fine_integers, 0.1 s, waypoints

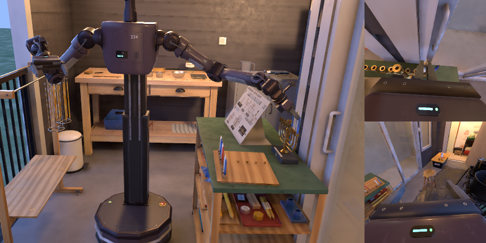R 493 -265 456, 77 54 -34, 58 -81 3, 110. L 352 866 261, -4 73 -68, 100 5 0, 8. Base. Camera 1841 308 725, -95 0 -33, -2 100 4
49278,-26521,45552,-22131,-7310,-15729,11000,35226,86641,26070,-16858,-17748,-7352,751,0,0,0

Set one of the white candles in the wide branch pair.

49283,-26515,45563,-22116,-7306,-15744,11000,35287,86416,26021,-16900,-17721,-7327,520,41,21,2
